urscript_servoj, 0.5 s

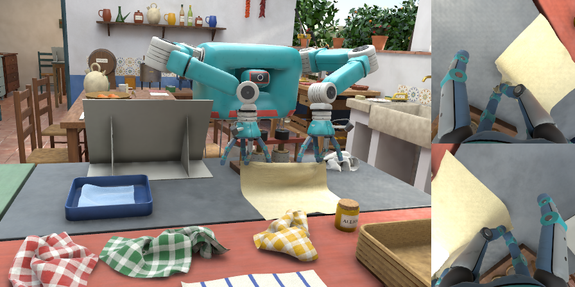R joints 86 50 -92 98 -94 68 70, 489 -190 100, 11 0 -99, -99 7 -11, 0, tips 0 -2 123, 75 0 122, 0 6 124, -75 0 122. L joints 93 30 -96 84 -92 64 70, 516 62 101, 18 -2 -98, 98 -6 19, 0, tips 0 -1 121, 75 0 122, 0 -8 127, -75 0 122. Torso joints 475. Base. Camera 1489 -644 452, -91 32 -26, 32 95 4
servoj([1.4982, 0.8747, -1.6036, 1.7163, -1.6350, 1.1843, 1.2277]) # right
rq_move(255) # right
set_thumb([0.000, -0.002, 0.123]) # right
set_index([0.075, 0.000, 0.122]) # right
set_middle([0.000, 0.006, 0.124]) # right
set_ring([-0.075, 0.000, 0.122]) # right
servoj([1.6295, 0.5188, -1.6808, 1.4596, -1.6001, 1.1107, 1.2287]) # left
rq_move(255) # left
set_thumb([0.000, -0.001, 0.121]) # left
set_index([0.075, 0.000, 0.122]) # left
set_middle([0.000, -0.008, 0.127]) # left
set_ring([-0.075, 0.000, 0.122]) # left
set_torso([0.475])
set_base([0.000, 0.000, 0.0000])

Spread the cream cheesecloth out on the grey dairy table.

servoj([1.4533, 0.8645, -1.6640, 1.8040, -1.6622, 1.1409, 1.3139]) # right
set_thumb([0.000, 0.027, 0.097]) # right
set_middle([0.000, -0.035, 0.082]) # right
servoj([1.5727, 0.5016, -1.7074, 1.5183, -1.5890, 1.1172, 1.2752]) # left
set_thumb([0.000, -0.026, 0.099]) # left
set_middle([0.000, 0.039, 0.079]) # left
set_torso([0.473])
